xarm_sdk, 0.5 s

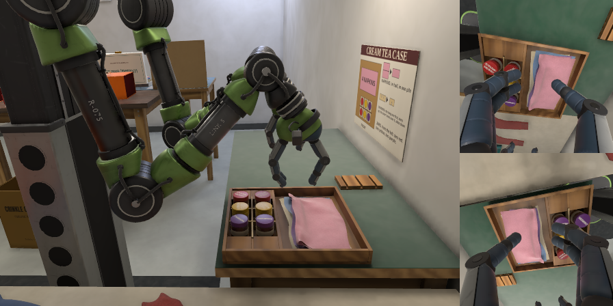R 483 -131 188, 1 -1 -100, -100 7 -1, 46, tips 0 -32 146, 12 31 147, -12 31 147. L 480 78 187, 0 -1 -100, 100 9 0, 46, tips 0 32 146, 12 -31 147, -12 -31 147. Base. Camera 403 -759 487, -9 93 -35, 100 8 -5
right.set_servo_cartesian([483.3, -130.8, 188.0, -179.6, -0.6, -93.8])
right.set_gripper_position(309)
right.move_thumb(0.0, -32.0, 145.6)
right.move_index(11.5, 31.1, 146.8)
right.move_middle(-11.5, 30.8, 147.0)
left.set_servo_cartesian([479.9, 78.4, 187.0, 180.0, 0.4, 95.4])
left.set_gripper_position(309)
left.move_thumb(0.0, 32.0, 145.7)
left.move_index(11.5, -31.1, 146.8)
left.move_middle(-11.5, -30.8, 146.8)
base.move(0.0, 0.0, 0.0)

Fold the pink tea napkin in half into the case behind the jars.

right.set_servo_cartesian([482.7, -131.8, 211.9, -179.8, -0.6, -93.8])
right.set_gripper_position(310)
right.move_thumb(0.0, -31.9, 145.6)
right.move_index(11.5, 31.2, 146.7)
right.move_middle(-11.5, 30.9, 146.9)
left.set_servo_cartesian([479.0, 79.2, 211.0, 180.2, 0.4, 95.4])
left.set_gripper_position(310)
left.move_thumb(0.0, 31.9, 145.6)
left.move_index(11.5, -31.2, 146.8)
left.move_middle(-11.5, -30.9, 146.7)
base.move(0.0, -0.1, 0.0)
